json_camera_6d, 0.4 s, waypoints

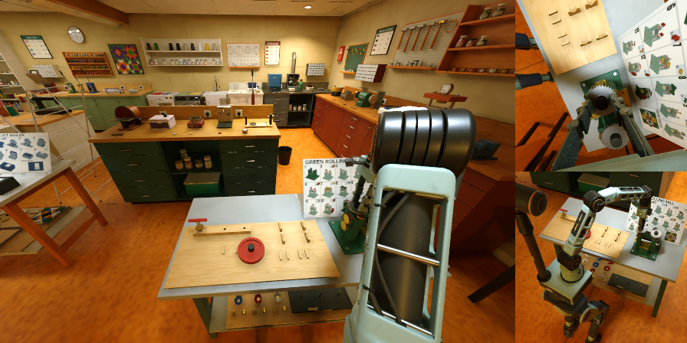R 397 119 670, 0 84 54, 1 -54 84, 40. Base. Camera 676, 0 -84 -54
{"arm": {"position": [0.397, 0.119, 0.670], "rotation": [-1.000, -0.009, 0.005, 0.009, -0.536, 0.844], "gripper": 0.040}, "base": [0.000, 0.000, 0.000]}

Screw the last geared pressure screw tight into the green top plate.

{"arm": {"position": [0.397, 0.119, 0.669], "rotation": [-0.953, 0.159, -0.257, -0.302, -0.511, 0.805], "gripper": 0.021}, "base": [0.000, 0.000, 0.000]}
